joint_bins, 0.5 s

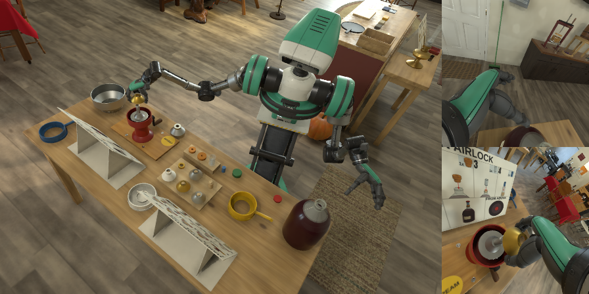R joints -2 47 59 94 15 -97 23, 246 -749 255, -5 -2 -100, 25 -97 1, 61, tips 15 9 124, 23 86 125, 7 84 125, -10 41 62, -22 40 56. L joints 19 13 8 135 -14 -94 85, 498 353 341, 79 -14 -59, -17 -99 0, 96, tips 15 12 123, 21 -106 124, 4 -106 125, -13 -107 122, -28 -104 102. Torso joints 300. Base. Camera 1197 -58 1182, -65 -15 -74, -32 94 9

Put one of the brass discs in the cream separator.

122 140 88 118 113 127 147 123 128 128 128 128 128 128 128 128 128 128 128 128 128 128 128 128 128 128 128 128 128 128 255 128 128 128 128 128 128 128 128 128 128 128 128 128 128 128 128 128 128 128
